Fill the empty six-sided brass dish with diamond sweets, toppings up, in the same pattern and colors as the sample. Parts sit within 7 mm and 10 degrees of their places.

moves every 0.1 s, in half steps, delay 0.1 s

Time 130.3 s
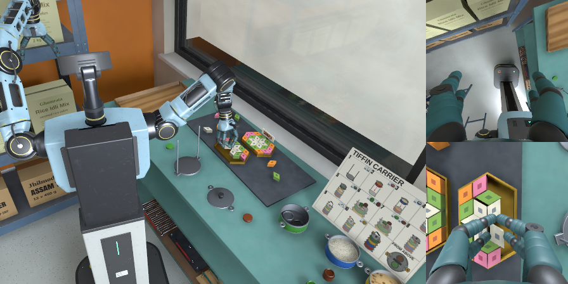C538 R536758571519594472418500443000t519492628i519506627m481519631r481482631e516650535 L333662580500600500593500536112t519566631i519434631m481434631r481566631e335640510

hold
Rt500499500i500500501m500488496r500512496
Rt500493502i500507502m500494498r500505498
Rt500486503i500515504m500502500r500497500
Rt500486502i500516503m500505500r500495500
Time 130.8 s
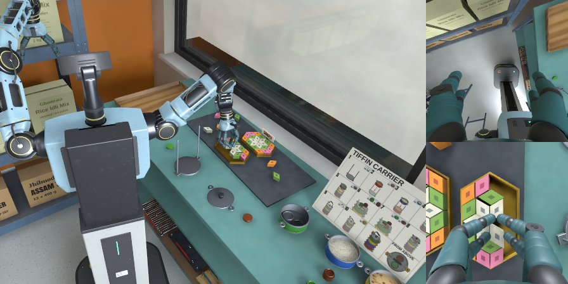C538 R537758571519594472418500443005t519488629i519509628m481519631r481481631e516650535 L333662580500600500593500536112t519566631i519434631m481434631r481566631e335640510

Rt500490501i500512502m500506500r500495500
Rm500504500
hold
hold
Rr500501500
Rm500499500r500501500
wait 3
R498488502500492500500
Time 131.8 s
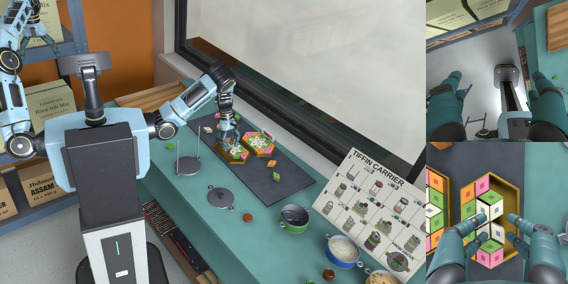C538 R537758571519594472418500443031t519476631i519524631m481524631r481476631e516650535 L333662580500600500593500536112t519566631i519434631m481434631r481566631e335640510

R494476507500486500500
R482472525504486501500
R468478544507492504500
R451484567511496506500
R441488581512498511500
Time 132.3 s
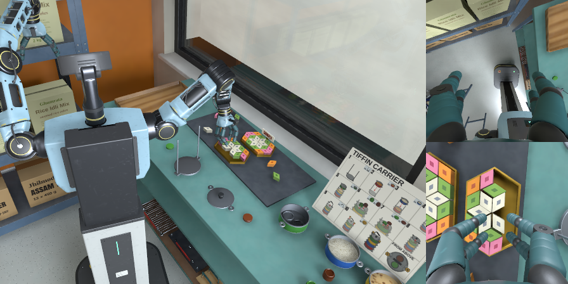C538 R534755576520595475422500438031t519476631i519524631m481524631r481476631e515649535 L333662580500600500593500536112t519566631i519434631m481434631r481566631e335640510

R435492590514500511500
R433496594514500511500
R433500594516500512500
R433504592516500512500
R442506580514500511500
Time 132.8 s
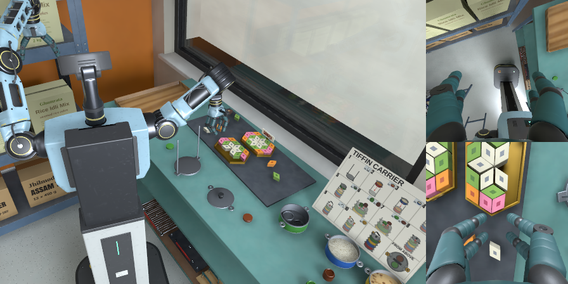C538 R521754595513598484422500437031t519476631i519524631m481524631r481476631e516654541 L333662580500600500593500536112t519566631i519434631m481434631r481566631e335640510

R454506562510500508500
R472504537
hold
R495500503
hold
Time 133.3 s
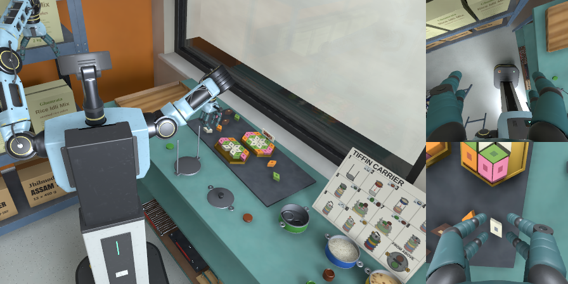C538 R514755606509599488422500437031t519476631i519524631m481524631r481476631e516660547 L333662580500600500593500536112t519566631i519434631m481434631r481566631e335640510

hold
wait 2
R500514500
R502530500
R502538500e498518518
R500534500
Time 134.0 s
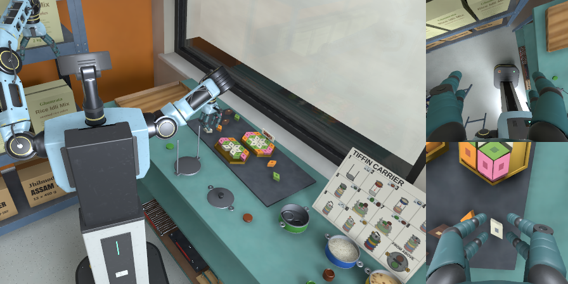C538 R514758606509599489422500438031t519476631i519524631m481524631r481476631e517661547 L333662580500600500593500536112t519566631i519434631m481434631r481566631e335640510

R498524498
R498516498t500506500i500495500m500494500r500506500
R499510496t500503500i500498500m500498500r500502500
R501506496t500504499i500493498m500493498r500507498
Rt500505500i500496500m500495500r500505500
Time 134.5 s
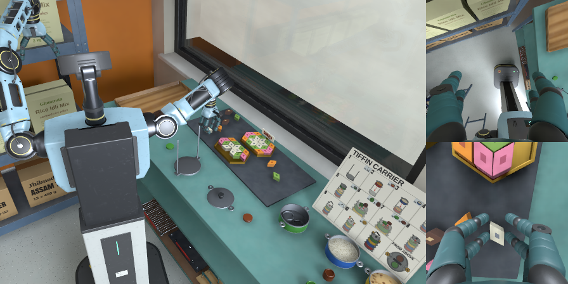C538 R514763606509599489422500437025t519479631i519521631m481521631r481479631e516664550 L333662580500600500593500536112t519566631i519434631m481434631r481566631e335640510

Rt500504500m500501500r500499500
R498498498t500504501i500497501
Rt500504500i500497500m500501500r500499500
Rt500501500i500498500r500501500
R498496498t500503499i500495499m500493499r500507499
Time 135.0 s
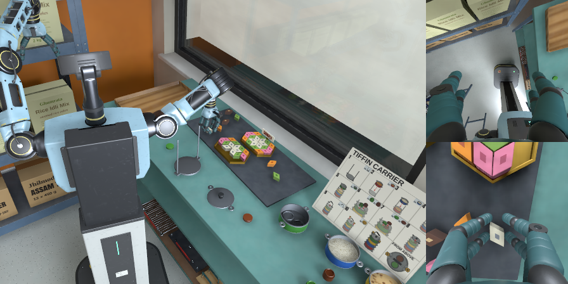C538 R514763606509599489422500437014t519486631i519516631m481521631r481479631e516664550 L333662580500600500593500536112t519566631i519434631m481434631r481566631e335640510

R498488498t500501500i500498500m500496500r500505500
R500478498502498500500t500500501i500501500m500499500r500501500
R503464497502490500500t500502499i500497499m500495498r500505498
R506456491500480500500t500506497i500492496m500489496r500511496
R514460474500472500500t500508496i500488495m500487495r500513495
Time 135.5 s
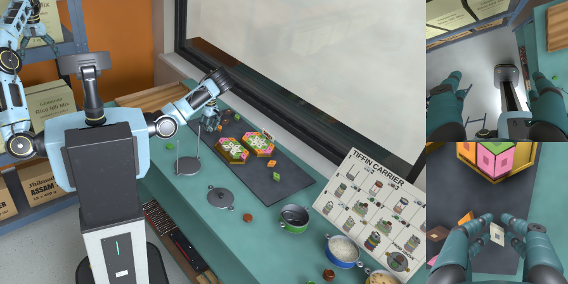C538 R515760606509599490424500435009t519488630i519513630m481520631r481481631e516663549 L333662580500600500593500536112t519566631i519434631m481434631r481566631e335640510

R524472456500466500500t500505498i500491497
R534482438500460500500i500495499m500488496
R540486427498456500500t500499501i500501501m500492498r500508498
R543488423498454498500t500496502i500505502m500497499r500504499
R544488421498452498500
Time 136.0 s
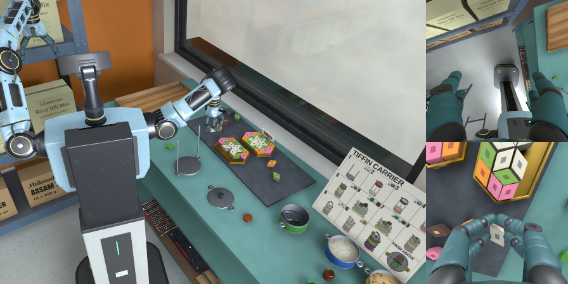C538 R520755597511599493443500418000t519491629i519506628m481519631r481481631e518656539 L333662580500600500593500536112t519566631i519434631m481434631r481566631e335640510

R541490423498452500500t500500499i500500499m500492497r500509497
R541492423498452500500t500505498i500494497m500487496r500513495
R541496423500452500500
R543498423500452500500t500503499r500512496
R541500423500452500500t500499501i500501501m500492498r500508498
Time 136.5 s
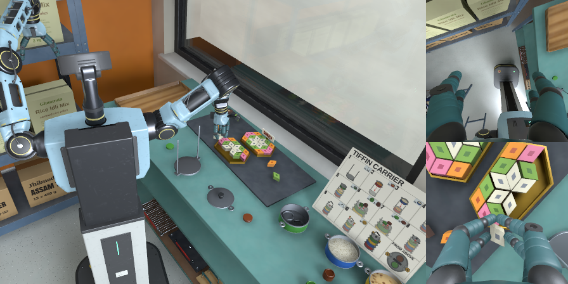C538 R529753581513599497474501403000t519492629i519506627m481519631r481482631e519650526 L333662580500600500593500536112t519566631i519434631m481434631r481566631e335640510

R539500423498454500500t500496501i500505502m500496499r500503499
R536502430498458498500
R532502439498464498500t500500499i500499500m500491498r500508498
R519502459500476500500t500505498i500494497m500487495r500513495
Rm500487496
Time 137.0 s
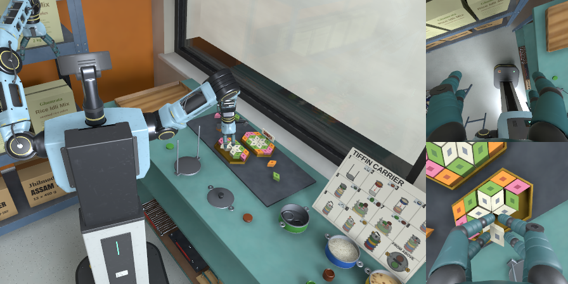C538 R537754568514599501504501400002t519490629i519508629m481519631r481481631e518647513 L333662580500600500593500536112t519566631i519434631m481434631r481566631e335640510

Rt500503499m500488496r500513496
Rt500499501i500501501m500492498r500508498
Rt500496502i500505502m500497499r500504499
Rr500504499
Rt500501500i500499500m500492497r500509497
R500498498t500504498i500494498m500487496r500513496
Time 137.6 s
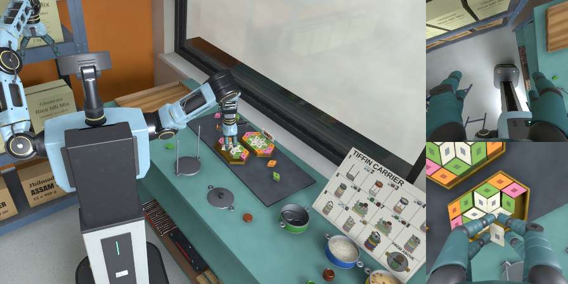C538 R538754566513599502508500400004t519489630i519509629m481520631r481481631e518647511 L333662580500600500593500536112t519566631i519434631m481434631r481566631e335640510

hold
hold
R500500498t500499500i500501500m500492497r500508497
Rt500496502i500505502m500496499r500503499
hold
Rt500501500i500500499m500492497r500508497
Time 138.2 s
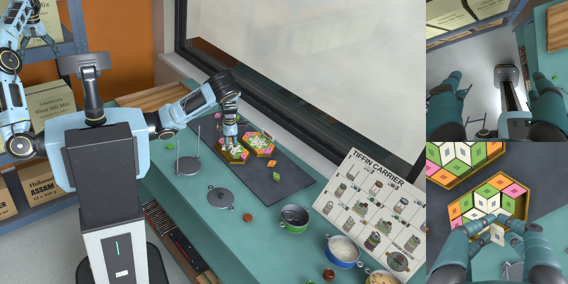C538 R538754566514599501507500400002t519490629i519508629m481520631r481481631e518647511 L333662580500600500593500536112t519566631i519434631m481434631r481566631e335640510

Rt500505498i500494497m500487496r500513496
R498502498
R497512497m500488496
R495520497t500499500i500501500m500492497r500508497
R497524497t500496501i500505502m500497499r500504499
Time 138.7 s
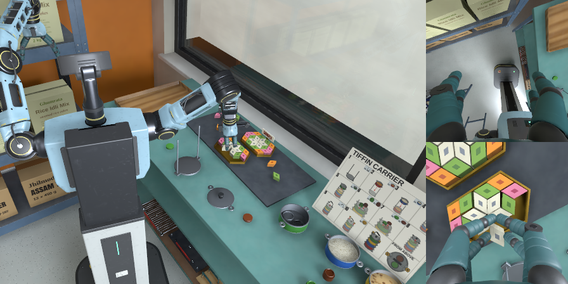C538 R538756566514599501507500400000t519492629i519506627m481519631r481481631e518647512 L333662580500600500593500536112t519566631i519434631m481434631r481566631e335640510

R498520500
R504512501t500501500i500499500m500492498r500509497
R505506503t500504499i500494498m500487496r500513496
R507502504i500493497
R507500506
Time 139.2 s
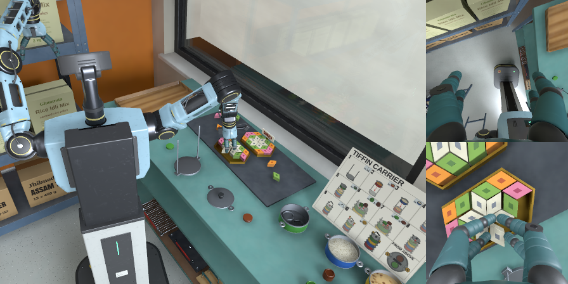C538 R538759567513599501507500400000t519492629i519506628m481519631r481482631e520648514 L333662580500600500593500536112t519566631i519434631m481434631r481566631e335640510

R507498506t500502499i500497499
R507498504t500496501i500505502m500496499r500503499
hold
Rt500496501i500506502m500497499r500503499
R500498500t500493502i500509502m500500499r500500499
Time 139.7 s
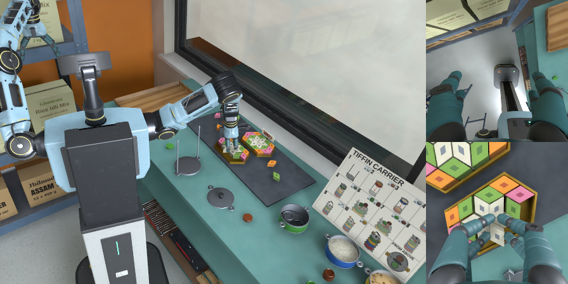C538 R540759568513599501507500400004t519489630i519509629m481520631r481481631e520649515 L333662580500600500593500536112t519566631i519434631m481434631r481566631e335640510

Rt500489501i500512502m500503500r500497500
Rt500489501i500512501m500504500r500495500
hold
hold
Rr500499500
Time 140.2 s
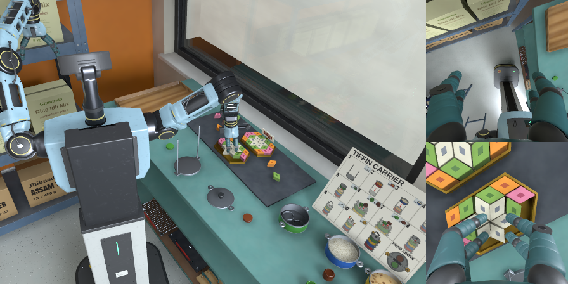C538 R540759568514599501507500400030t519477631i519523631m481523631r481476631e520650515 L333662580500600500593500536112t519566631i519434631m481434631r481566631e335640510

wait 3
R501488496500490500500
R507478495500480500500
R521476486500470498500
R536480475500464498500
R551488464500460500500
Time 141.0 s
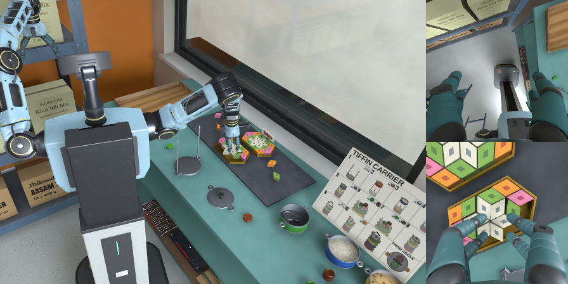C538 R541757568513599503516500401031t519476631i519524631m481524631r481476631e520649512 L333662580500600500593500536112t519566631i519434631m481434631r481566631e335640510

R560490460500456500500
R566492459500454500500
R567492457500452500500
R565492457500450498500
R565494455500450498500
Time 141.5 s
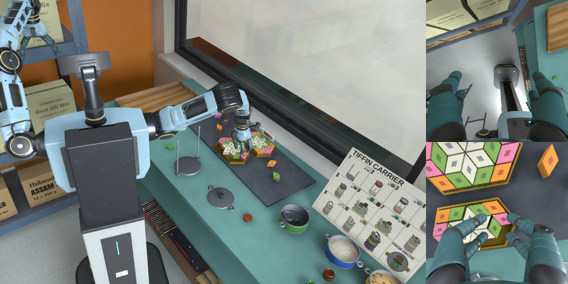C538 R553755561512599507545501411031t519476631i519524631m481524631r481476631e522653502 L333662580500600500593500536112t519566631i519434631m481434631r481566631e335640510

R565494455500452498500
R563496454500452500500
R563496454498452500500
R563498454498450498500
R563500454500452498500
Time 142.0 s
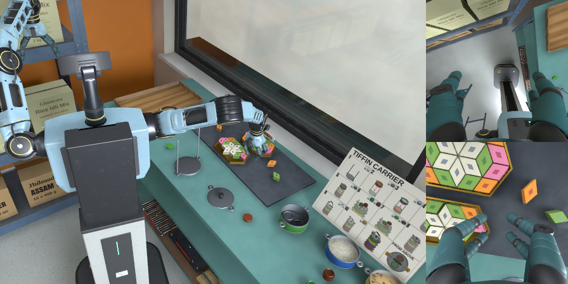C538 R566754552509599511573501432031t519476631i519524631m481524631r481476631e524660493 L333662580500600500593500536112t519566631i519434631m481434631r481566631e335640510

R563500454500452498500
R563502454500452498500
R561502454500450498500
R562504452500450500500
R560504451500452500500
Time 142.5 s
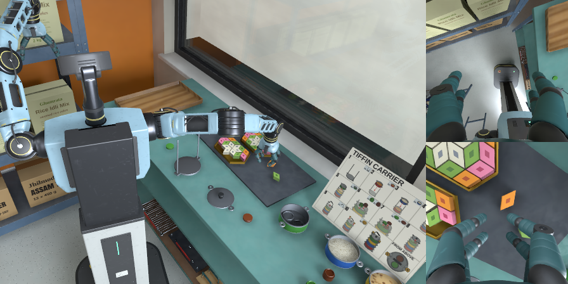C538 R579754543505599513592500460031t519476631i519524631m481524631r481476631e526669487 L333662580500600500593500536112t519566631i519434631m481434631r481566631e335640510

R555504455500456498500
R547502463500462498500
R530500474
R515500487
R505498495498496498500
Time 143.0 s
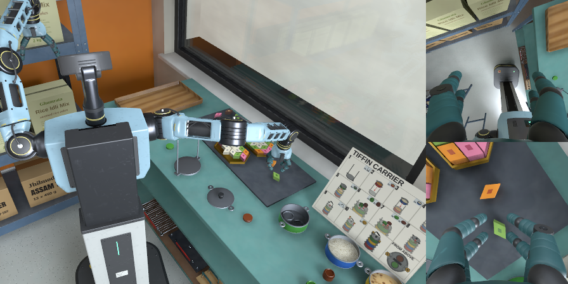C538 R590755535501599515599501489031t519476631i519524631m481524631r481476631e528677487 L333662580500600500593500536112t519566631i519434631m481434631r481566631e335640510

hold
R498498498
R498498498500500500500
hold
hold
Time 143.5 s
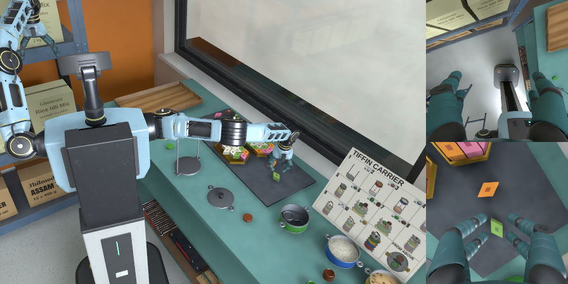C538 R591755534501599514600500491031t519476631i519524631m481524631r481476631e529677488 L333662580500600500593500536112t519566631i519434631m481434631r481566631e335640510

R498514498500498500500
R498530498
R498538498
R500534498500498500500
R500524498
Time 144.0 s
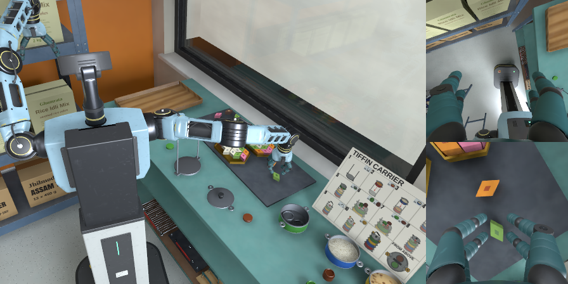C538 R591760535501599514600500492031t519476631i519524631m481524631r481476631e529679488 L333662580500600500593500536112t519566631i519434631m481434631r481566631e335640510

R498516498t500506500i500495500m500495500r500506500
R498510498t500502500i500499500m500499500r500502500
R498506498t500505499i500493499m500493499r500507499
Rt500505500i500496500m500496500r500505500
hold
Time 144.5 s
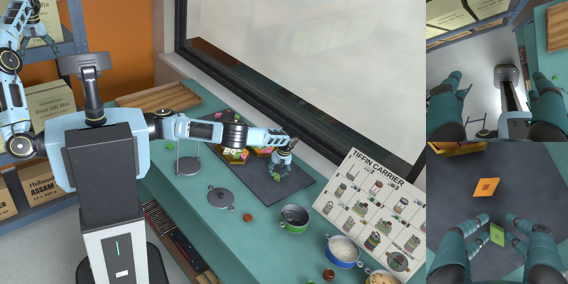C538 R591763534501599514600500492023t519481631i519520630m481520630r481480631e530681489 L333662580500600500593500536112t519566631i519434631m481434631r481566631e335640510

R498500500t500504500i500497500m500502500r500499500
Rt500504500i500496501m500502500
hold
R498498498t500501500i500499500m500497500r500504499
R498488498t500504499i500494498m500491498r500510498
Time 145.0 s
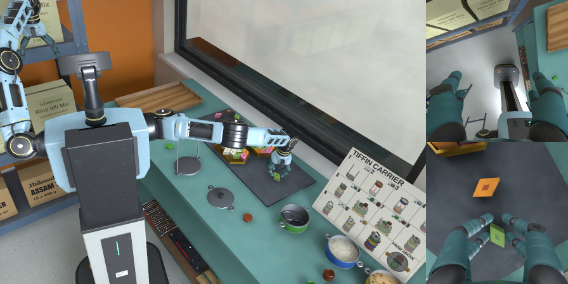C538 R591763535501599514600500492011t519487631i519515631m481522631r481480631e530681489 L333662580500600500593500536112t519566631i519434631m481434631r481566631e335640510

R498478498t500500501i500498500m500496500r500504500
R494464499500490500500t500502499i500496499m500497499r500503499
R487456501500482500500t500504498i500493497m500492497r500507497
R467462511500476500500t500507496i500489495m500487495r500513495e490484481
R444472525502474500500
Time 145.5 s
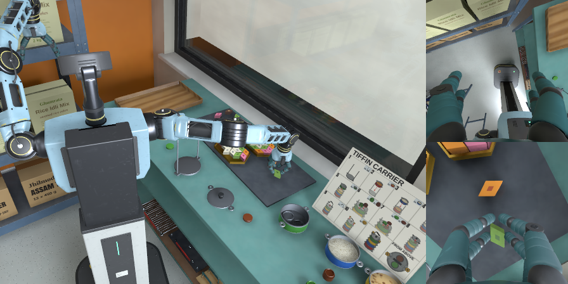C538 R590758535500599514600500498001t519491629i519508629m481520631r481482631e529679488 L333662580500600500593500536112t519566631i519434631m481434631r481566631e335640510

R420482538502472500500t500503499m500488496r500512496
R402484546502470500500t500497502i500504502m500497499r500503499
R391488552500468500500
R386488553500466502500t500498501
R384492555500466502500t500502499i500497499m500492498r500509497
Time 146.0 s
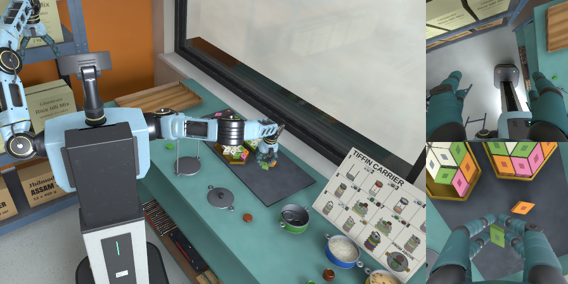C538 R573754543498599514598499518002t519490630i519508629m481520630r481481631e526673483 L333662580500600500593500536112t519566631i519434631m481434631r481566631e335640510

R384494553500466502500t500505497i500492496m500487496r500513495
R384496553502466502500t500505498r500512496
R384498553502466502500i500495498m500488496r500512496
R384500553502466502500t500497501i500504501m500497499r500503499
R389502552502466502500t500497501e509498523
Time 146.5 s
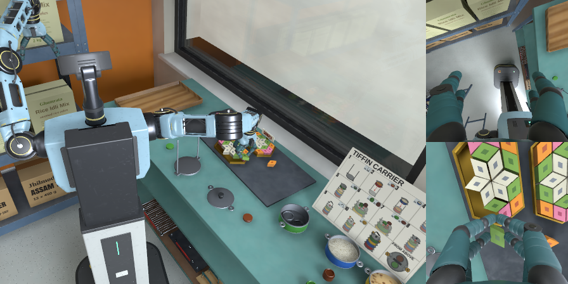C538 R550754555495599513591499541000t519493629i519506628m481519630r481482630e524668483 L333662580500600500593500536112t519566631i519434631m481434631r481566631e335640510

R402502544502470502500i500503501e510502521
R423502535500476502500t500502500i500497500m500492498r500508498e510504519
R453502520t500505498i500492497m500487496r500513496
R476500509i500493497
Rm500488496r500512496
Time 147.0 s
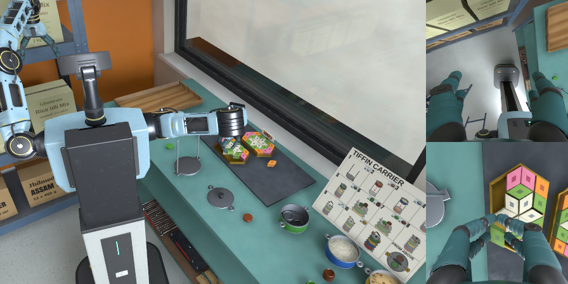C538 R533754563493599511583500556000t519492629i519505628m481520630r481482630e526667488 L333662580500600500593500536112t519566631i519434631m481434631r481566631e335640510

Rt500497501i500504501m500497499r500503499
hold
hold
R497510497502498500500t500502499i500497499m500491497r500509497
R494520499t500505498i500493497m500487496r500513496
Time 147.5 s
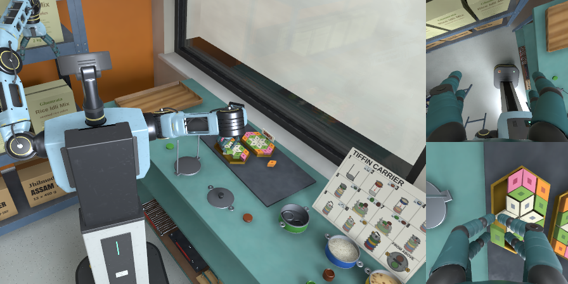C538 R533754563492599511582500557002t519490630i519509629m481520630r481481631e526667488 L333662580500600500593500536112t519566631i519434631m481434631r481566631e335640510

R494524499500496500500i500493497r500512496
R498522500r500512496
R502516500t500497501i500504501m500497499r500503499
R503510503
R503504505t500498501
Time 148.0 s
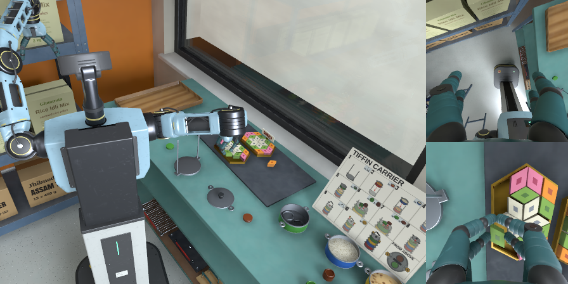C538 R532759563492599511581500558000t519491629i519507628m481520630r481481631e527668490 L333662580500600500593500536112t519566631i519434631m481434631r481566631e335640510

R505500507t500502500i500497500m500492498r500508498
R503500505t500505498i500492497m500487496r500512496
Ri500493497
Rt500499500i500501500m500492498r500508498
Rt500490502i500511503m500499500r500500499
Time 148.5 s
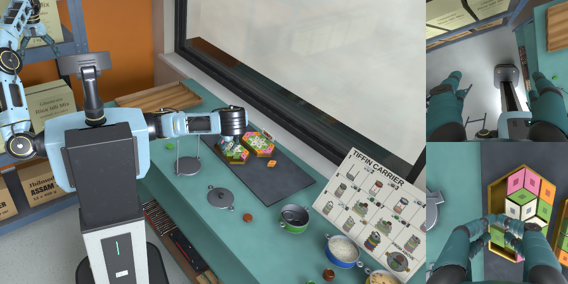C538 R533759565492599511581500558000t519492629i519505628m481519630r481482630e528669491 L333662580500600500593500536112t519566631i519434631m481434631r481566631e335640510

Rt500484502i500518503m500504500r500495500
Rm500505501r500494501
hold
hold
Rm500501500r500499500
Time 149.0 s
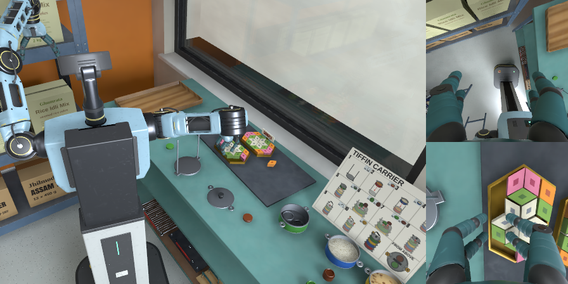C538 R533759565492599511581500558030t519477631i519523631m481524631r481476631e528669491 L333662580500600500593500536112t519566631i519434631m481434631r481566631e335640510

Ri500501500
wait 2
R502486502500510500500
R504476511502520500500
R509474535504528501500
R515480563507530504500
R523486593509532504500
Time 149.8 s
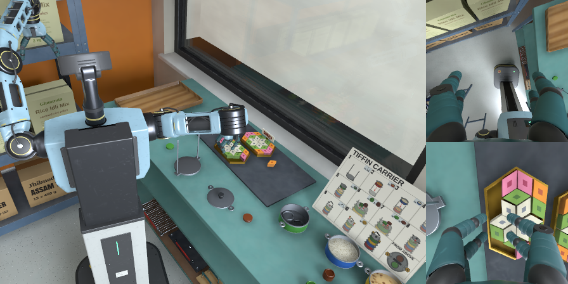C538 R534757567492599512586500551031t519476631i519524631m481524631r481476631e527668492 L333662580500600500593500536112t519566631i519434631m481434631r481566631e335640510

R526488616513534505500
R527486629514538503500
R529486633516540503500
R529488633516540503500e516542589
R529490633518542502500
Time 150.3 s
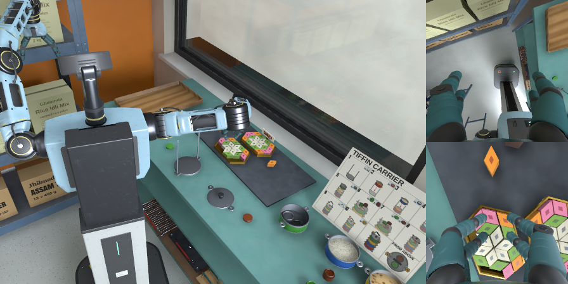C538 R539754589493598521596500529031t519476631i519524631m481525631r481476631e532673507 L333662580500600500593500536112t519566631i519434631m481434631r481566631e335640510

R529494633518542500500
R528494635518542500500
R528498635519542498500
R528498635519542498500
R528500635519542496500
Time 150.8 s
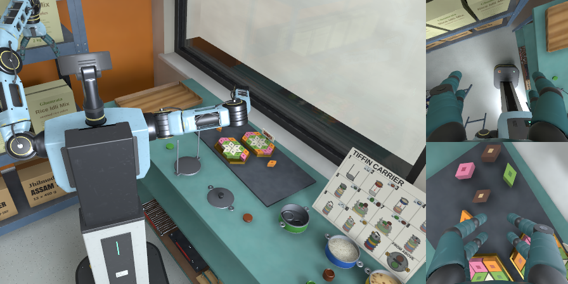C538 R545753617499595532600501500032t519476631i519524631m481525631r481476631e533682526 L333662580500600500593500536112t519566631i519434631m481434631r481566631e335640510

R529500631517540496500
R525502612515536495500
R518502588511528494500
R509500553509518496500
R505498524505510495500
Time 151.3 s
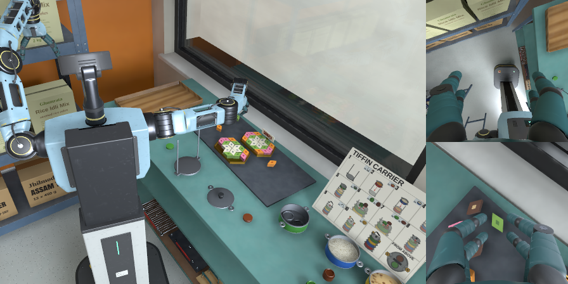C538 R551754643509591540597501474032t519476631i519524631m481525631r481476631e525695546 L333662580500600500593500536112t519566631i519434631m481434631r481566631e335640510

R501498506
hold
hold
R498498498
R500506498
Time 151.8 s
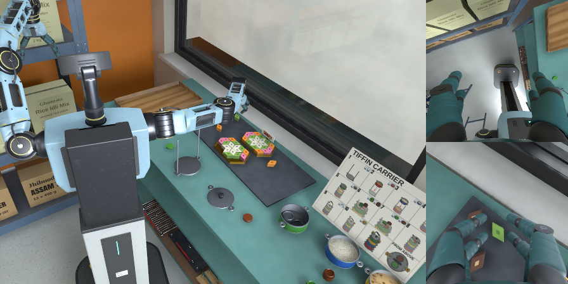C538 R552754646513590542595500470032t519476631i519524631m481525631r481476631e523697549 L333662580500600500593500536112t519566631i519434631m481434631r481566631e335640510

R502522498500496500500
R502534500
R502536500
R500528498
R498520498
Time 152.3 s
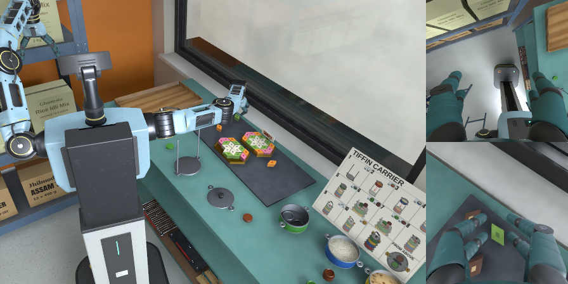C538 R552758646512590542596500472032t519476631i519524631m481525631r481476631e522698551 L333662580500600500593500536112t519566631i519434631m481434631r481566631e335640510

R499510496t500511500i500489500m500489500r500511500
R499506496t500503500i500496499m500495499r500505499
R501504496t500503500i500497500m500496500r500504500
Rt500505500i500496500
R498500498t500505500i500496501m500499500r500501500
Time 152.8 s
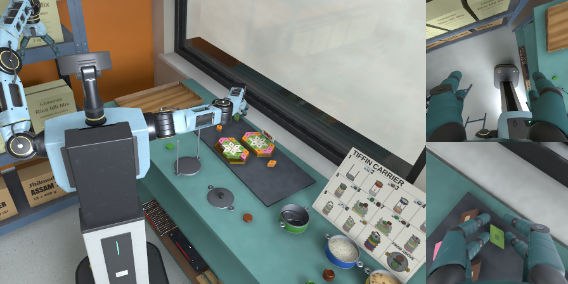C538 R552762646512590542596500472021t519481631i519519631m481520631r481480631e522699551 L333662580500600500593500536112t519566631i519434631m481434631r481566631e335640510

Rt500505500i500496500
Rt500501500i500499500m500496499r500504499
Rt500503498i500495497m500491497r500509497
R498492498t500506497i500490495m500486495r500514495
R500484498t500506497i500490496m500486495r500515495
